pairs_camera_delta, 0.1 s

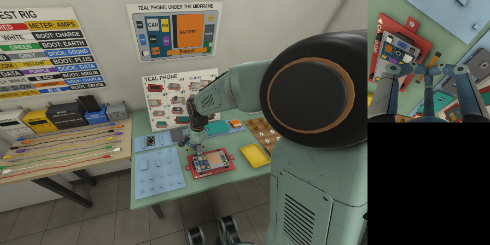R 53 121 651, 0 70 71, -26 -69 68, 3, tips 0 -13 133, 7 4 133, -7 4 132. Base. Head -14 46. Camera 1396, 0 -70 -72

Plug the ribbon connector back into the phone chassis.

position x=+42 y=+23 z=-22 rotation rx=-0.1 ry=+0.4 rz=+0.2 grip=-3 thumb thumb_x=+0 thumb_y=+4 thumb_z=-2 index index_x=-4 index_y=-3 index_z=-3 middle middle_x=+4 middle_y=-3 middle_z=-3
